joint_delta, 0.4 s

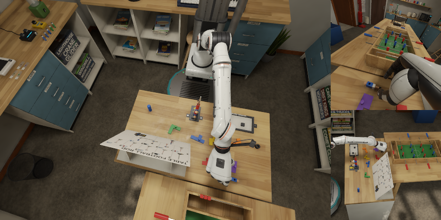R joints -11 43 63 1 39 8, 870 226 100, 4 37 -93, 99 -12 -1, 23, tips 22 36 177, 22 98 178, 9 62 105, -14 57 94, -30 55 84. Torso joints 386. Base. Camera 947 -27 958, -38 -15 -91, -23 97 -6

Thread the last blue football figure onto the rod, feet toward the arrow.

R488545472533461487501t500500500i500499500m500500500r500500500l500500500 B500500500
